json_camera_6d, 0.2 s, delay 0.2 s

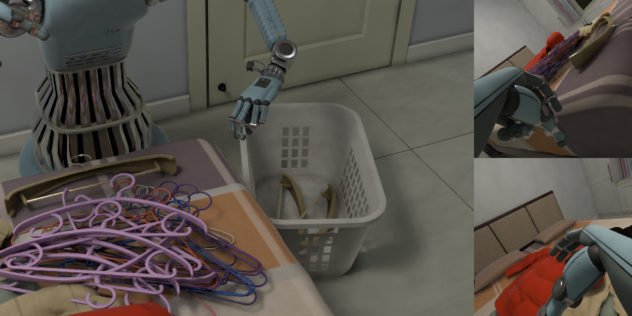R -390 -194 1321, 79 61 -3, -43 52 -74, 108, tips 16 23 126, 25 155 127, 7 155 127, -11 156 122, -28 156 103. L 20 -70 1953, -10 94 34, 46 -26 85, 38, tips 16 -62 127, 26 -116 127, 7 -117 127, -10 -63 71, -21 -61 63. Camera 1606, 1 -79 -61
{"right": {"position": [-0.390, -0.194, 1.321], "rotation": [0.431, -0.600, -0.674, -0.431, 0.520, -0.738], "gripper": 0.108, "thumb": [0.016, 0.023, 0.126], "index": [0.025, 0.155, 0.127], "middle": [0.007, 0.155, 0.127], "ring": [-0.011, 0.156, 0.122], "little": [-0.028, 0.156, 0.103]}, "left": {"position": [0.020, -0.070, 1.953], "rotation": [-0.884, -0.240, 0.401, 0.456, -0.255, 0.852], "gripper": 0.038, "thumb": [0.016, -0.062, 0.127], "index": [0.026, -0.116, 0.127], "middle": [0.007, -0.117, 0.127], "ring": [-0.010, -0.063, 0.071], "little": [-0.021, -0.061, 0.063]}}

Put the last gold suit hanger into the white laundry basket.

{"right": {"position": [-0.390, -0.194, 1.321], "rotation": [0.431, -0.599, -0.675, -0.430, 0.520, -0.737], "gripper": 0.108, "thumb": [0.016, 0.023, 0.126], "index": [0.025, 0.155, 0.127], "middle": [0.007, 0.155, 0.127], "ring": [-0.011, 0.156, 0.122], "little": [-0.028, 0.156, 0.103]}, "left": {"position": [-0.033, -0.071, 1.926], "rotation": [-0.703, -0.309, 0.640, 0.705, -0.185, 0.685], "gripper": 0.038, "thumb": [0.016, -0.062, 0.127], "index": [0.025, -0.116, 0.127], "middle": [0.007, -0.116, 0.127], "ring": [-0.010, -0.063, 0.072], "little": [-0.020, -0.061, 0.063]}}
